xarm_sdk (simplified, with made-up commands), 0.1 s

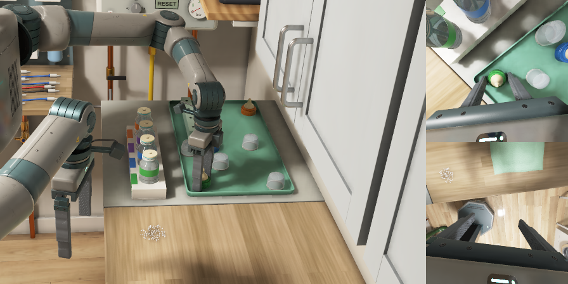R 375 -282 183, 0 0 -100, 0 -100 0, 128. L 580 207 19, 0 0 -100, 25 97 0, 62. Base. Camera 715 -1343 1052, -6 86 -51, 99 12 8
right.set_servo_cartesian([374.9, -281.6, 183.2, -179.9, 0.1, 0.0])
right.set_gripper_position(850)
left.set_servo_cartesian([580.4, 206.8, 18.8, 179.8, 0.0, 165.7])
left.set_gripper_position(411)
base.move(0.0, 0.0, 0.0)

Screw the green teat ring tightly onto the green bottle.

right.set_servo_cartesian([375.0, -281.5, 183.2, -180.0, 0.2, 0.0])
left.set_servo_cartesian([580.5, 206.7, 19.1, 179.8, 0.0, 165.6])
left.set_gripper_position(145)
base.move(-0.1, -0.2, 0.0)
